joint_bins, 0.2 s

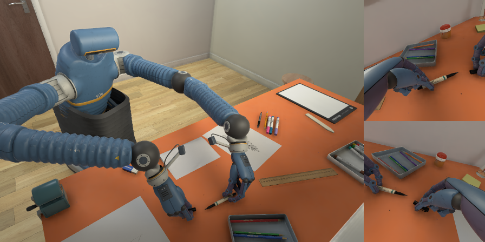R joints -34 133 59 88 79 -53 97, 992 -335 17, 23 42 -88, 77 -63 -10, 0, tips 18 39 143, 15 60 140, 7 36 70, -9 36 58. L joints 121 -3 -80 35 97 -55 19, 1076 -220 15, -14 -40 -91, -92 40 -3, 0, tips 17 -37 143, 15 -61 141, 6 -36 76, -9 -36 58. Torso joints 37. Camera 1174 -668 662, -43 66 -61, 83 55 2

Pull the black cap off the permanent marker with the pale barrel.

128 128 128 128 128 128 128 0 127 124 129 128 133 129 128 128 128 128 128 129 128 129 128 129 128 128 129 0 127 133 129 128 125 129 128 128 128 128 128 128 128
